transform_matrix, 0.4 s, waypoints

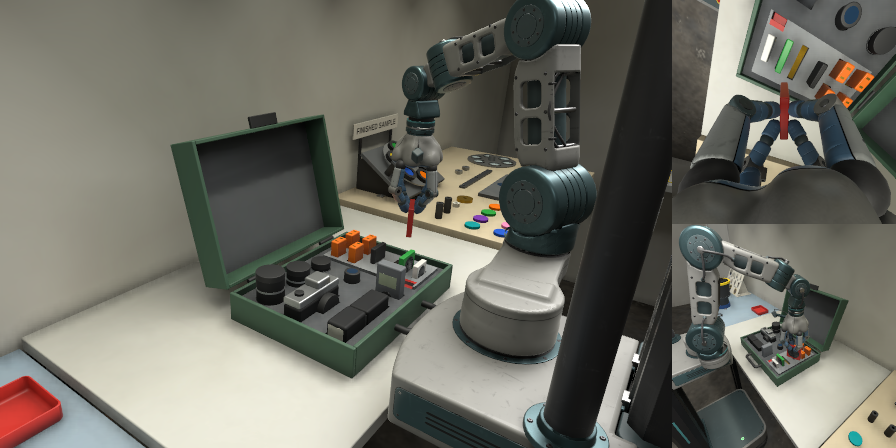R 374 -291 183, 0 0 -100, 94 -33 0, 17, tips 0 -17 157, 19 0 157, 0 19 157, -18 0 157. Base. Camera -92 680 563, 53 -76 -38, -81 -58 4
matrix: 0.332 0.943 0.002 0.374 0.943 -0.332 0.000 -0.291 0.001 0.002 -1.000 0.183; gripper: 0.017; thumb: 0.000 -0.017 0.157; index: 0.019 0.000 0.157; middle: 0.000 0.019 0.157; ring: -0.018 0.000 0.157
base: 0.000 0.000 0.000

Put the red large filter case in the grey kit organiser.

matrix: 0.591 0.807 -0.005 0.375 0.807 -0.591 0.002 -0.252 -0.002 -0.005 -1.000 0.176; gripper: 0.002; thumb: 0.000 -0.008 0.153; index: 0.005 0.000 0.150; middle: 0.000 0.004 0.150; ring: -0.005 0.000 0.150
base: 0.000 0.000 -0.001
